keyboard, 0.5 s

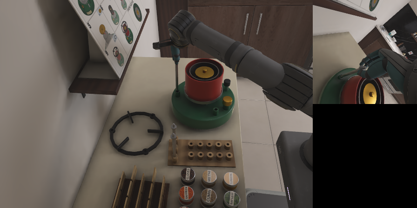R 26 532 736, 0 100 0, -3 0 100, 11, tips 13 26 104, 20 50 105, 5 50 105. Base. Camera 775, -6 71 70, 100 9 0

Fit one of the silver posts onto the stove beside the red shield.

> d2 f8 w2 x11
